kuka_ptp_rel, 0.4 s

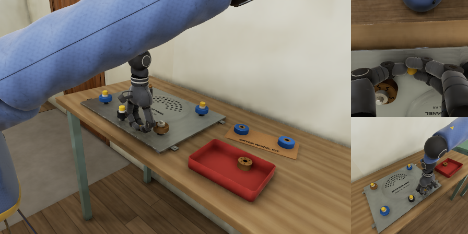R joints 124 31 -116 129 -67 17 95, 580 -99 13, 1 0 -100, -1 100 0, 4, tips 0 -15 158, 15 2 155, -15 19 163. Torso joints 515. Base. Camera 140 -768 466, 60 66 -45, 76 -65 6

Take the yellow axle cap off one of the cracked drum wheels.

PTP_REL {A1 -0.21, A2 -0.03, A3 -0.07, A4 0.03, A5 0.05, A6 -0.26, A7 0.03}
GRIP(0.0)
